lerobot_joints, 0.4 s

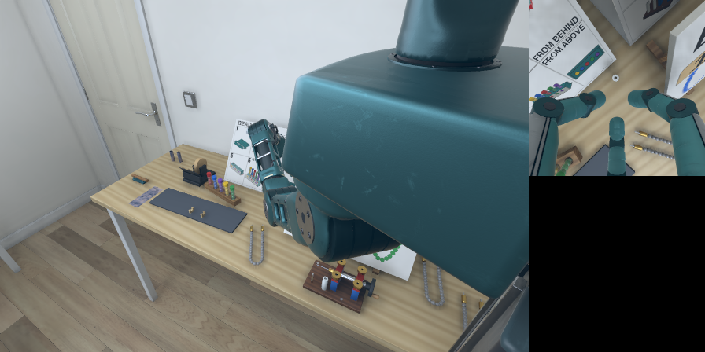R joints 25 46 72 -32 -75 -166, 567 -347 195, -11 -32 -94, -65 74 -17, 30, tips 0 -23 152, 20 12 153, -20 11 152. Torso joints 740. Base. Camera -53 220 738, 67 -50 -56, -61 -79 -3
{"j1.pos": 25.3, "j2.pos": 45.6, "j3.pos": 71.9, "j4.pos": -31.6, "j5.pos": -75.2, "j6.pos": -165.6, "grip.pos": 20, "thumb_x.pos": 0.0, "thumb_y.pos": -23.5, "thumb_z.pos": 152.2, "index_x.pos": 20.1, "index_y.pos": 11.6, "index_z.pos": 152.6, "middle_x.pos": -19.7, "middle_y.pos": 11.4, "middle_z.pos": 152.0, "t1.pos": 740.1, "forward.pos": 0.0, "left.pos": 0.0, "turn_left.pos": 0.0}

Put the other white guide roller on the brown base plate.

{"j1.pos": 25.7, "j2.pos": 42.5, "j3.pos": 63.5, "j4.pos": -33.8, "j5.pos": -65.1, "j6.pos": -159.4, "grip.pos": 20, "thumb_x.pos": 0.0, "thumb_y.pos": -23.7, "thumb_z.pos": 153.0, "index_x.pos": 20.1, "index_y.pos": 11.6, "index_z.pos": 152.7, "middle_x.pos": -19.7, "middle_y.pos": 12.0, "middle_z.pos": 152.2, "t1.pos": 740.2, "forward.pos": 0.0, "left.pos": 0.0, "turn_left.pos": 0.0}
